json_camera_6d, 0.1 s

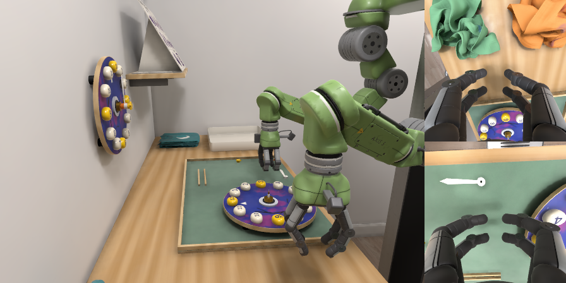R 205 101 1048, 2 96 28, 5 28 -96, 21, tips 18 -19 131, 18 19 130, -18 19 130, -18 -19 130. L 192 189 535, 2 96 29, -99 -1 12, 29, tips 19 23 147, 18 -23 146, -18 -23 146, -18 22 146. Base. Camera 463, -2 -96 -29
{"right": {"position": [0.205, 0.101, 1.048], "rotation": [0.999, -0.036, 0.036, 0.045, 0.282, -0.958], "gripper": 0.021, "thumb": [0.018, -0.019, 0.131], "index": [0.018, 0.019, 0.130], "middle": [-0.018, 0.019, 0.130], "ring": [-0.018, -0.019, 0.130]}, "left": {"position": [0.192, 0.189, 0.535], "rotation": [-0.118, 0.294, -0.948, -0.993, -0.013, 0.120], "gripper": 0.029, "thumb": [0.019, 0.023, 0.147], "index": [0.018, -0.023, 0.146], "middle": [-0.018, -0.023, 0.146], "ring": [-0.018, 0.022, 0.146]}, "base": [0.000, 0.000, 0.000]}

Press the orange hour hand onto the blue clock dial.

{"right": {"position": [0.215, 0.095, 1.076], "rotation": [0.923, -0.130, 0.362, 0.384, 0.264, -0.885], "gripper": 0.021, "thumb": [0.018, -0.019, 0.131], "index": [0.018, 0.019, 0.131], "middle": [-0.018, 0.019, 0.130], "ring": [-0.018, -0.019, 0.130]}, "left": {"position": [0.192, 0.189, 0.535], "rotation": [-0.118, 0.295, -0.948, -0.993, -0.012, 0.120], "gripper": 0.029, "thumb": [0.019, 0.022, 0.146], "index": [0.018, -0.023, 0.147], "middle": [-0.018, -0.023, 0.147], "ring": [-0.018, 0.022, 0.146]}, "base": [0.000, 0.000, 0.000]}
